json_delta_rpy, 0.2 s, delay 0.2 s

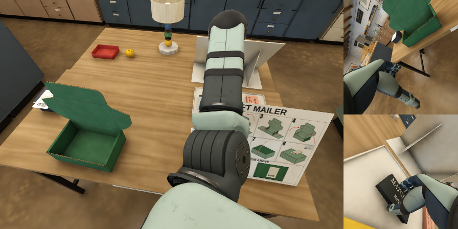R 151 -677 17, -10 -3 -99, 23 -97 1, 45, tips 13 8 104, 17 67 105, 3 65 105, -11 64 102. L 416 183 162, 10 3 -99, -81 59 -7, 81, tips 13 11 103, 18 -89 104, 3 -89 105, -10 -90 102. Base. Head -61 53. Camera 87 -63 666, 29 -53 -80, -88 -48 0

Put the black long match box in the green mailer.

{"right": {"position": {"x": 0.7, "y": -1.0, "z": 11.2}, "grip": 0.36}, "left": {"position": {"x": 0.1, "y": -1.1, "z": 0.2}}}
